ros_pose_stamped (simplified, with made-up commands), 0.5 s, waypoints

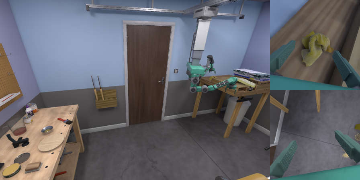R 540 -207 1239, 22 33 -92, 84 -54 1, 104. L 536 718 1314, 45 50 -74, 75 -67 0, 104. Base. Camera -441 -2218 1989, -25 88 -40, 96 27 0
right_pose: {position: {x: 0.5397, y: -0.2073, z: 1.2392}, orientation: {x: -0.860, y: -0.468, z: -0.182, w: 0.095}}
right_gripper: {position: 0.1040}
left_pose: {position: {x: 0.5358, y: 0.7176, z: 1.3142}, orientation: {x: -0.851, y: -0.381, z: -0.329, w: 0.147}}
left_gripper: {position: 0.1036}
base: {forward: 0.0000, left: 0.0000, turn_left: 0.000}

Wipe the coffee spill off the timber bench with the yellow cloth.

right_pose: {position: {x: 0.5397, y: -0.2072, z: 1.2392}, orientation: {x: -0.860, y: -0.468, z: -0.182, w: 0.095}}
left_pose: {position: {x: 0.5266, y: 0.7074, z: 1.3448}, orientation: {x: -0.852, y: -0.381, z: -0.327, w: 0.146}}
base: {forward: -0.0001, left: -0.0001, turn_left: 0.000}
